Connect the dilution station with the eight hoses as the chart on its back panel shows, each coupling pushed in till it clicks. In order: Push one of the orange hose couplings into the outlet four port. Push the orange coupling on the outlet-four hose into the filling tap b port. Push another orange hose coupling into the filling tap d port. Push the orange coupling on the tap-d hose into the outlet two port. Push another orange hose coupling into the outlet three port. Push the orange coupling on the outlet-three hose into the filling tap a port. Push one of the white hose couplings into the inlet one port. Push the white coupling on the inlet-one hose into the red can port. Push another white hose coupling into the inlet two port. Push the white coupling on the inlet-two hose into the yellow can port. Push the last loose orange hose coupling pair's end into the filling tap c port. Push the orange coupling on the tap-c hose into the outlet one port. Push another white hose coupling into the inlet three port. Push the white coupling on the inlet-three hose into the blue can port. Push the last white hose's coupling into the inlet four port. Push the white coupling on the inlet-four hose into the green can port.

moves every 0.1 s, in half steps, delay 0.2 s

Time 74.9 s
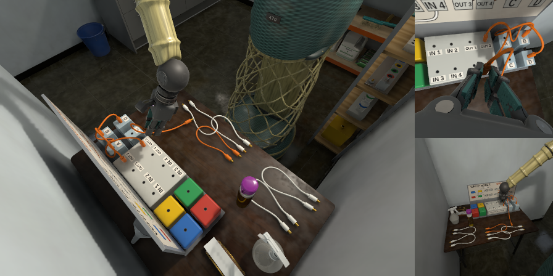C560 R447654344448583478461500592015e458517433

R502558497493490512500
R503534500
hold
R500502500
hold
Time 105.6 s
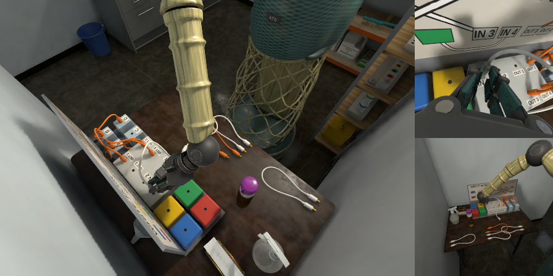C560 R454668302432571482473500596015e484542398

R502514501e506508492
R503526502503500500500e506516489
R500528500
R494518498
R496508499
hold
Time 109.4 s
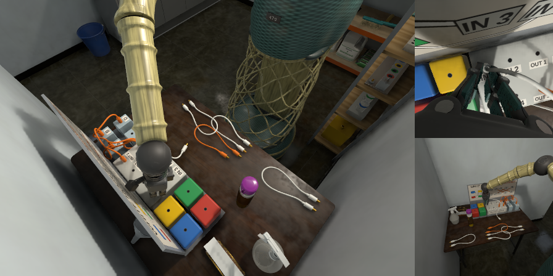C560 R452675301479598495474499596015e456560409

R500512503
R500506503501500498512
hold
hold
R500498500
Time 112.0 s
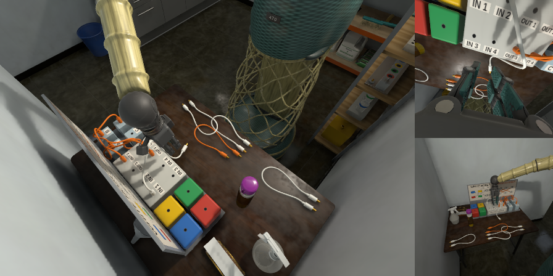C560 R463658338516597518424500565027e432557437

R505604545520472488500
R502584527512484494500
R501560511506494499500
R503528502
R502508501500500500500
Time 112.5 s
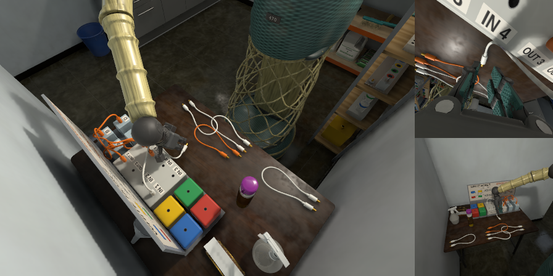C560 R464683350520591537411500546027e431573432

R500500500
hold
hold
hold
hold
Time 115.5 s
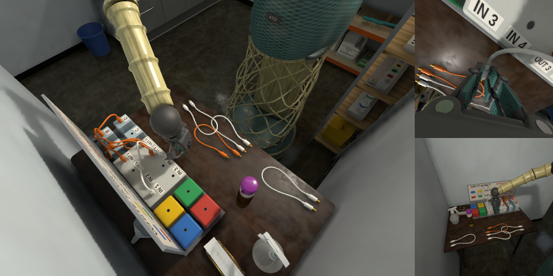C560 R473676340504599509411499545015e434559433

R535438428450502524500
R533438429450502524500
R532438431450502527500
R533440429450502527500
R536450423450502527500e554472461
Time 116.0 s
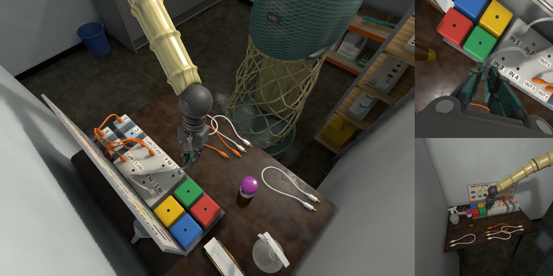C560 R482659320481592465412500547015e446539428

R538464418450502527500e544508451
R540486412450502527500e542540438
R542508413452502525500e542568428
R531548435454502525500e531596430
R518580465460502522500e522612438
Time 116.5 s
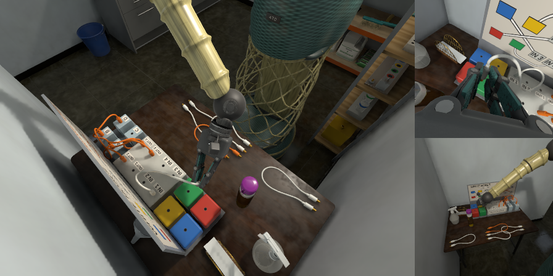C560 R493652298461561431413500549015e459542414

R508580486474500513500e510596459
R502560497489500507500
R499530502
hold
hold
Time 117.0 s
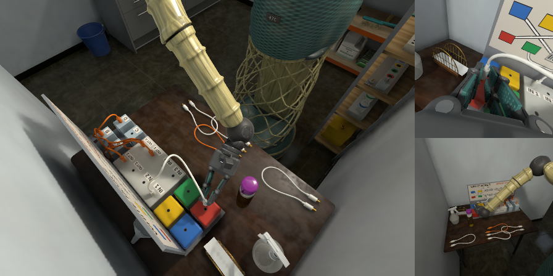C560 R495668293455542421413500549015e462561404

hold
hold
hold
hold
hold
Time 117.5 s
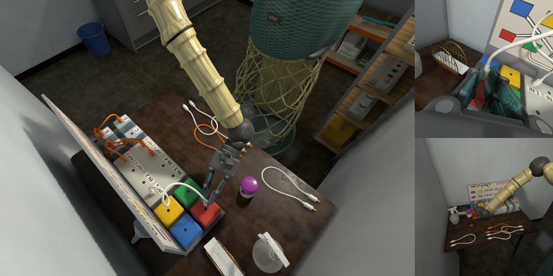C560 R495668293455542421413500549015e462561404

hold
hold
hold
hold
hold
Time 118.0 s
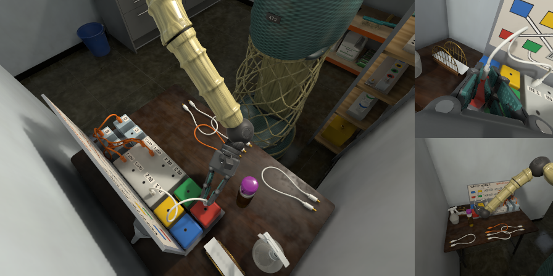C560 R495668293455542421413500549015e462561404

hold
hold
R500510497507500495500
R499518494512500492500
R498520493
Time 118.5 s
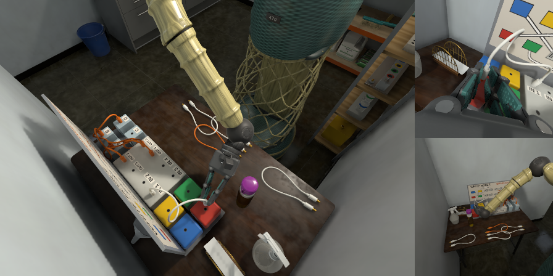C560 R495669293456544422413500549015e462562404

R498516493
R498510496
hold
R500498500
hold
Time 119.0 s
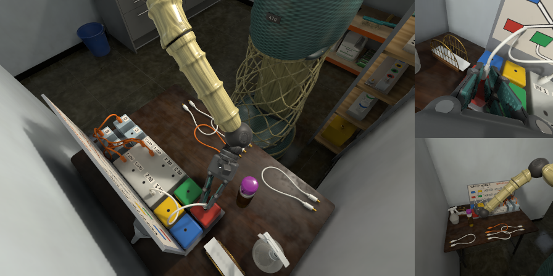C560 R495673291457548424413500549015e463563403

hold
hold
R498502496502500501500
R498506493
R496508492
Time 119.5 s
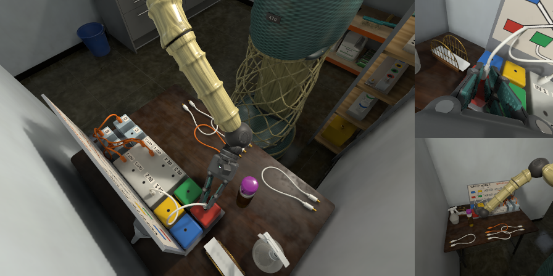C560 R494673291457548424413500549015e463563403

R496508492
R498506496
R502506501
hold
R500504500
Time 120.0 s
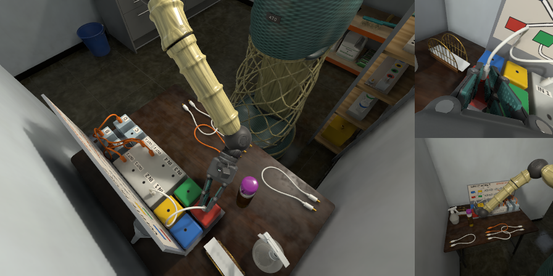C560 R494674290457548424413500549015e464565402

hold
hold
R500500503515500491500
R502498507528500484500e498468509
R502498507532500482500
R502500504533500481500
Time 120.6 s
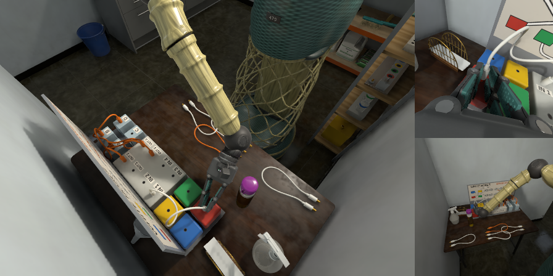C560 R494674290459555427413500549015e463561403

R502498501533502481500e512468502
R502498501534502483500
R502496501532500482500
R500492500531500481500
R500492497529500483500
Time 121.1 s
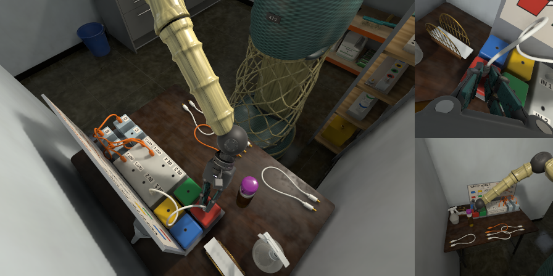C560 R494674290470580449413499550015e466554404

R500492497529500483500
R500492497531500481500
R500492497531500481500
R501492496529500483500
R501494496528500484500
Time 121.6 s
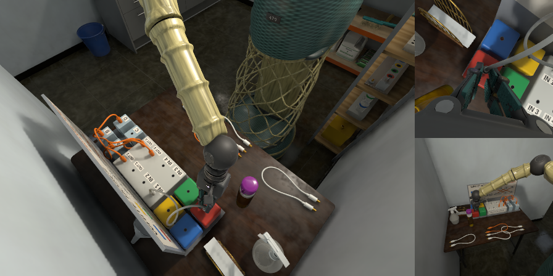C560 R494672290485596476413499550015e463563403

R501504498512500492500
R502514501496498502500
R500520503489498504500
R500526503492500504500
R499526502496500502500
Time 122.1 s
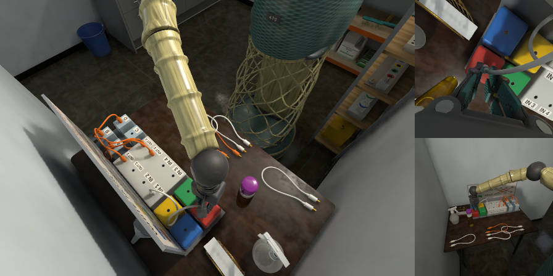C560 R494672290492599487413499549015e463567402

R500526500498500503500
R498524499499500502500
hold
R498516499
hold
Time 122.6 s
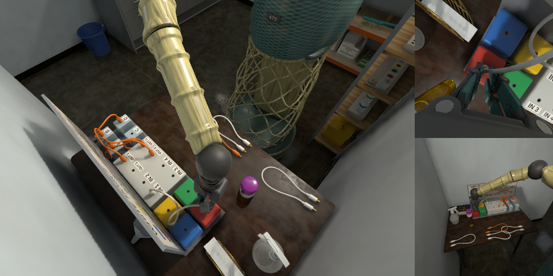C560 R494674290490598482413500549015e463566403

hold
R498512499
R498506499500500500512
R498504499
hold
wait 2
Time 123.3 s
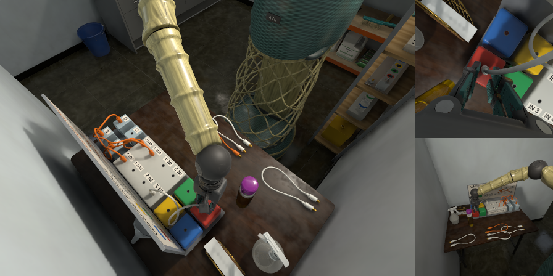C560 R494675290490598482413500549027e462567403

hold
hold
R506500512
R514498524
R516494528
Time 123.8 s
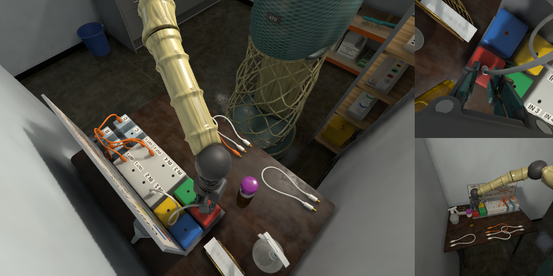C560 R494675290490598482413500549027e462566403

R514486527503500500500
R507466516503504500500
R502440507504508498500
R505410504509518495500
R509388505513528490500e511448509
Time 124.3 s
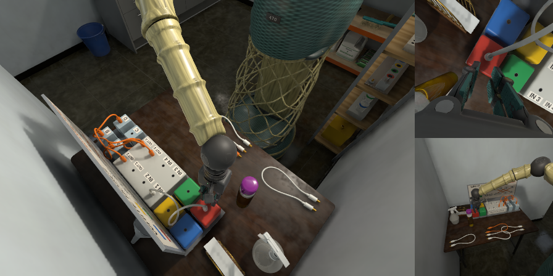C560 R497669296489598483414499551027e460559406

R529390505517536485500
R552404506519542482500
R580428503521546481500
R598448499519548479500
R608470499517548475500
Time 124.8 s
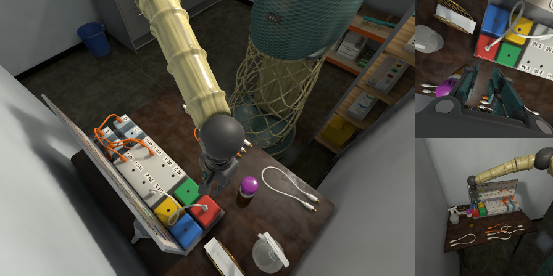C560 R505642298499600498434500575027e466549406

R610484501514550473500e527510478
R607504501513550472500e519518482
R607518501510550472500e508526486
R608528499505550471500e499530492
R607532501502550468500e494526495
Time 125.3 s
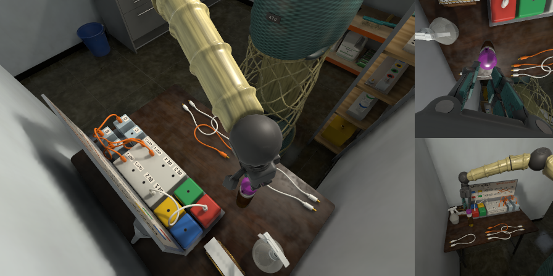C560 R534637298523597507474499596027e473552400

R602542500499550469500
R595552499498550470500
R592566500495548471500
R587576500493546471500
R584584501488546473500e514524486
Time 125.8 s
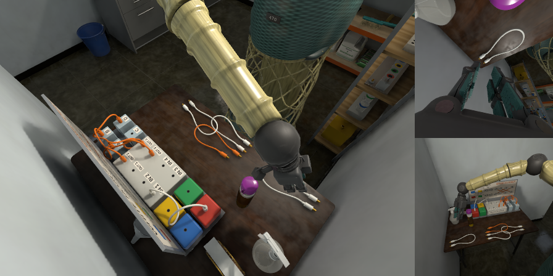C560 R561648298548587491519499598027e472560398

R577590500488544477500e535510479
R554602500488538480500e540516476
R526612500488532483500e537526476
R507594501492520488500e529532480
R500568503497508495500e516532487
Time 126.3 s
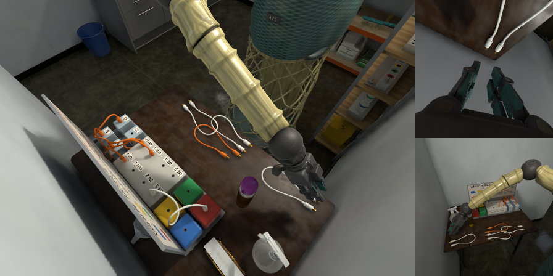C560 R580673297557574464554499584027e480566393

R499534502e508518493
R500512500499502502500e504502498
hold
hold
hold
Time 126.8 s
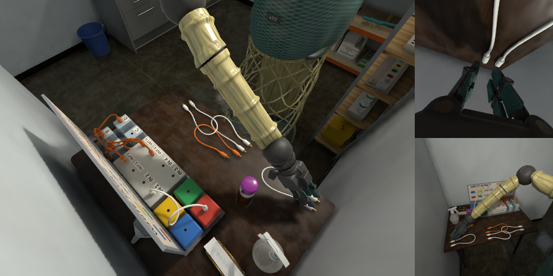C560 R580685297557571458560500580027e482571391

hold
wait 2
R513518490500498500500
R523538480500496500500
R521546483
R510538490
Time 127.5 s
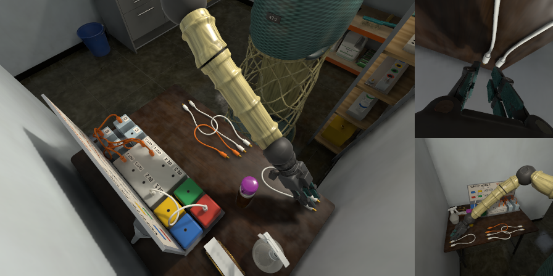C560 R582688296557571459559500581027e483577389

R504524498
R500514500
R500508500
R500504500
R500504500500500500473
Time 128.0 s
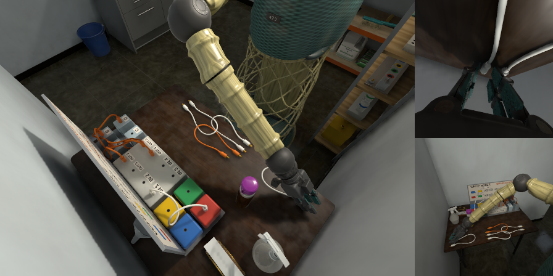C560 R584695294557571459559500581027e485583388

hold
hold
hold
hold
hold
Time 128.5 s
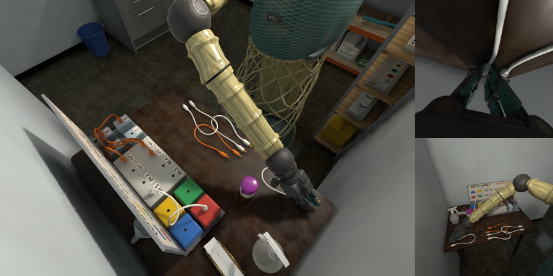C560 R584695294557571459559500581015e485583388

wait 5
R499476502502498501500
R495446506503496502500
R473418522507492508500e478420518
R448408540509486515500e461410530
R428414555512480517500e439422544
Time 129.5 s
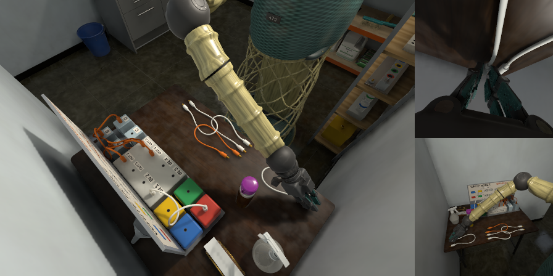C560 R583688295557572461557500582015e483573390

R416426563512478517500e433430552
R411432567512478520500e438436552
R412434568512476523500e448432553
R412434568513474526500e459430552
R411434567512474527500e467426553
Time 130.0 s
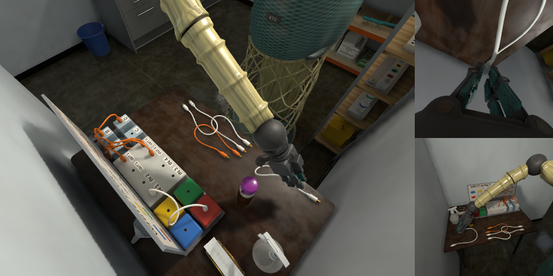C560 R562667311548584477542501591015e467552404

R411436567512474527500e476426552
R411434567510472529500e483424553
R412434565509472530500e490422554
R413434566507470533500e496420556
R412434565505470535500e499420558
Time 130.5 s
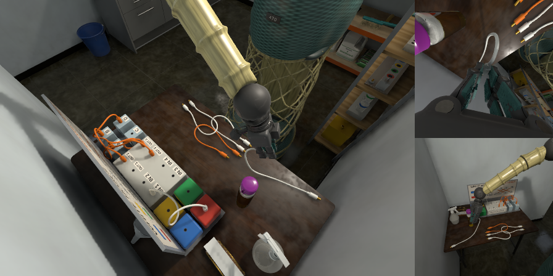C560 R538650329529595494519501598015e461531419

R412434565504470534500e502420561
R412436565502470532500e506420566
R412436562499470533500
R408440557497470536500
R401450544496470537500
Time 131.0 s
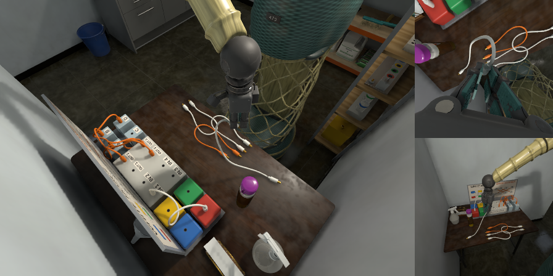C560 R514632346501600499491501600015e460510437

R399484504494470536500e515464530
R395520465492470535500e519490492
R398542439489470532500e518508468
R401546431486472530500e512518463
R403546432486472527500e508524461
